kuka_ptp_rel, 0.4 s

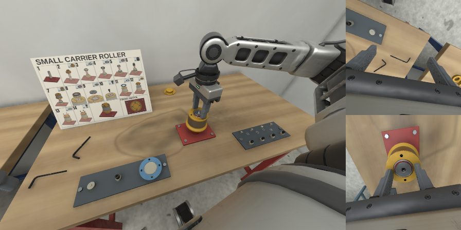R joints 100 69 -93 123 97 -94 -31, 356 -271 130, 0 -1 -100, 100 -8 0, 46. L joints 126 72 -107 132 109 -96 59, 305 265 183, 0 0 -100, 0 100 0, 110. Torso joints 363. Base. Camera 113 -37 420, 64 -32 -70, -45 -89 0

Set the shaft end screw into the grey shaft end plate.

R: PTP_REL {A1 -0.60, A2 -8.06, A3 1.52, A4 2.14, A5 1.69, A6 0.68, A7 9.59}
R: GRIP(43.4)
